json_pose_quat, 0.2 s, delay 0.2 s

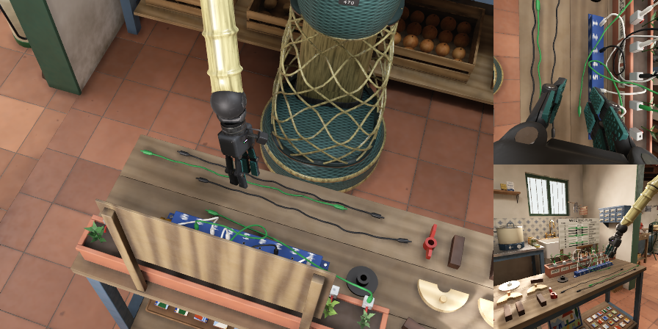R 780 -211 966, 32 22 -92, 89 -42 20, 44. Base. Camera 1556 -59 2308, -51 -10 -85, -18 98 0
{"arm": {"position": [0.780, -0.211, 0.966], "rotation": [0.005, -0.819, -0.540, -0.196], "gripper": 0.044}, "base": [0.000, 0.000, 0.000]}

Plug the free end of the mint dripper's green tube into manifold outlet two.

{"arm": {"position": [0.808, -0.279, 0.933], "rotation": [-0.009, -0.803, -0.593, -0.052]}}
